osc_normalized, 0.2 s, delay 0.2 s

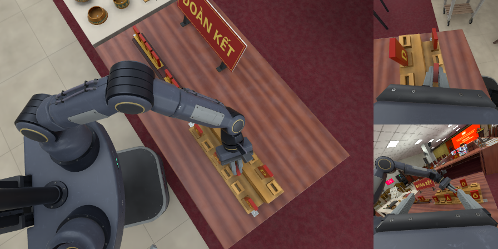R 337 -241 300, 65 75 -7, 68 -62 -39, 110. L 587 -66 99, 7 -63 -77, -99 -10 0, 11. Camera 427 -73 894, 3 26 -97, 97 -23 -3

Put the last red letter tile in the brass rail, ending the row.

[0.000, 0.000, 0.000, 0.000, 0.000, 0.000, -1.00, -0.067, 0.167, 0.194, -0.004, -0.001, 0.008, 1.00]
